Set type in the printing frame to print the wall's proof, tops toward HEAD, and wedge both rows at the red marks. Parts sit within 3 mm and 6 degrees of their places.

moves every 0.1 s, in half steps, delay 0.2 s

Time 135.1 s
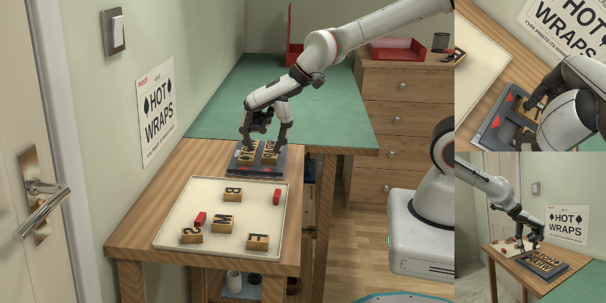C523 R520613517498600503401498514030t522531677i522602678m509562605r486557594l469555585e645511482

R446498396497492501500
R446498396497492501500
R446498396497490501500
R446500396496490500500
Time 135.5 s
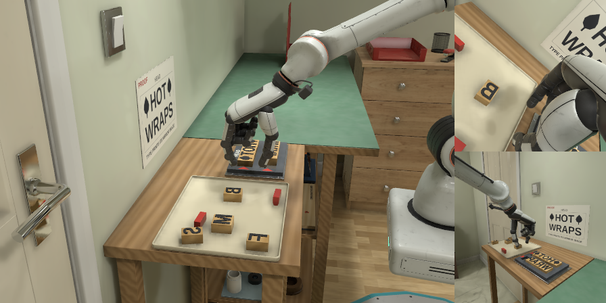C523 R509613495499600503400499508030t522531677i522602678m509562605r486557594l469555585e638510486

R446500396496492500500
R446500396496492500500
R446500396497490501500
R447500394497490501500
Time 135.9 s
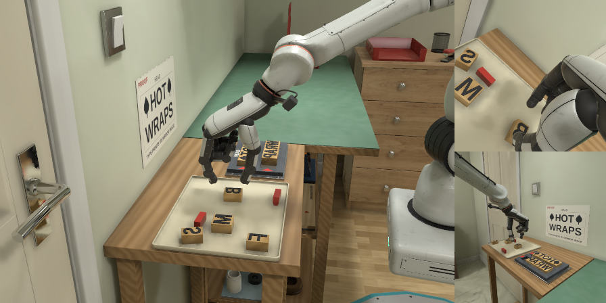C523 R497613472500600502400500502030t522531677i522602678m509562605r486557594l469555585e625510486

R448500396496492500500
R449502403496492500500
R456506414497492503500
R467510436
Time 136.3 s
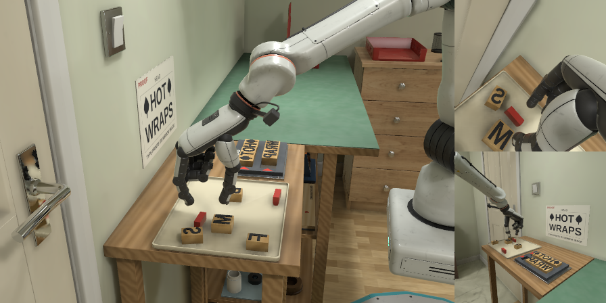C523 R485613449501600501400501495030t522531677i522602678m509562605r486557594l469555585e611513481

R481510465497498501500
R492504486
R499500497
hold
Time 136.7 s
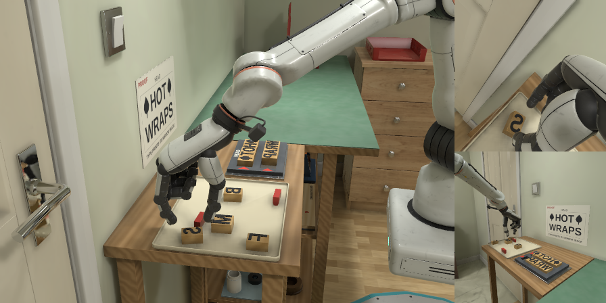C523 R480616440501600501400501493030t522531677i522602678m509562605r486557594l470555585e605515477

hold
hold
hold
R503496503
hold
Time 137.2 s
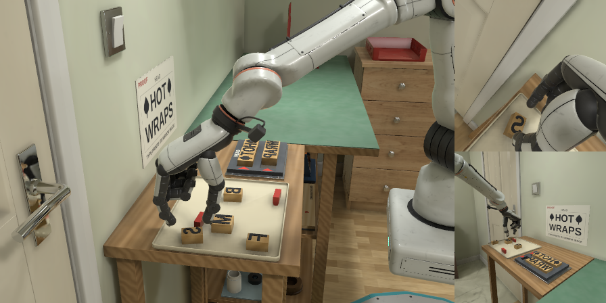C523 R480616439500600500400501493030t522531677i522602678m509562605r486557594l469555585e604515477

hold
R502498501
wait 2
R505504498499502502500
R510512497499504502500
R507520498500504500500
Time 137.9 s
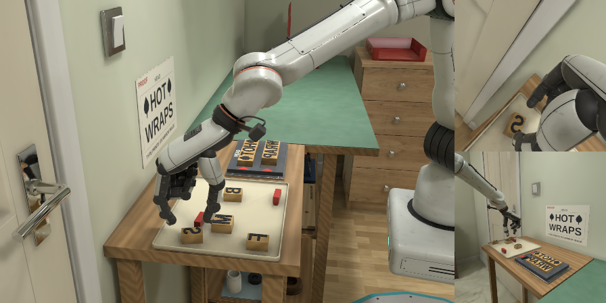C523 R480616439500600500400500493030t522531677i522602678m509562605r486557594l469555585e605515477

R504524501
R502522501
R501516503
R501512503
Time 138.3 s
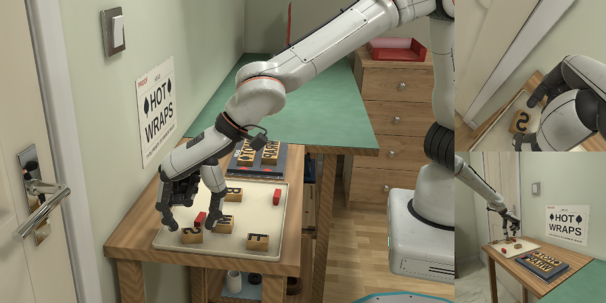C523 R481620439500600500400500495030t522531677i522602678m509562605r486557594l469555585e604515477

R502508501
hold
hold
R503498503
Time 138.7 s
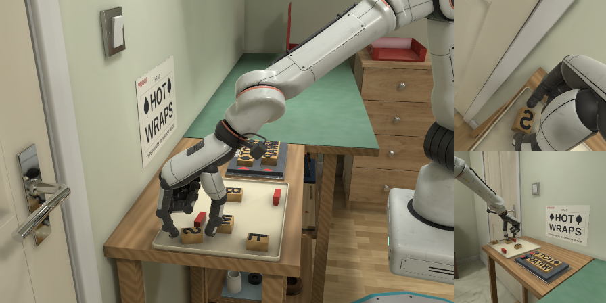C523 R481623439500600500400500495030t522531677i522602678m509562605r486557594l469555585e603516476

Rt500506500i500495500
Ri500490500
Rt499506500i499495500
Rt499501500
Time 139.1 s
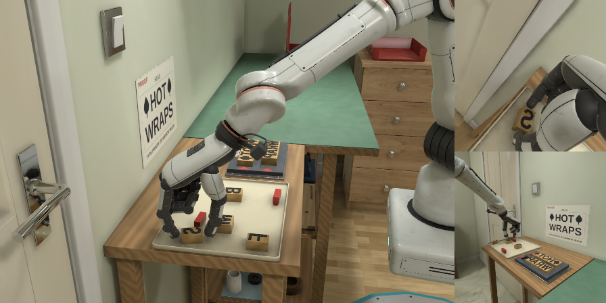C523 R481623439500600500400500495023t522535677i522597678m509562605r486557594l469555585e603516477

Rt500504499i500497499m500500499r500500499l501501499
Rt501508498i501492498m500500495r500500496l501501496
hold
Rt501508498i501492498m500500495r500500496l501501496
R502498501m500500496r500500496l501501496
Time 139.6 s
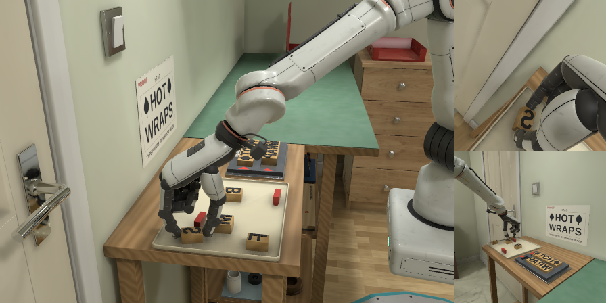C523 R481623439500600500400500495021t522537677i521596678m509562601r486557591l470556581e603516476

Rm500500496r500500496
Rm500500496r500501496l500501497
R502492501m500500496r499501496l500501497
R502484501m500500496r499501496l500501497
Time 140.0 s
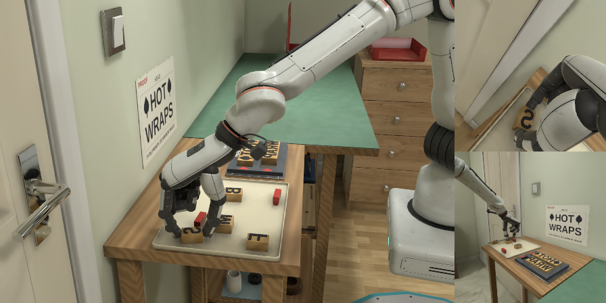C523 R481623439500600500400500495021t522537676i521596678m509562596r486557586l470557577e603516476

R502472501m500500496r500501496l500501497
R502462501
R505460508m500501497r500502498l500501498
R511464521499502502500
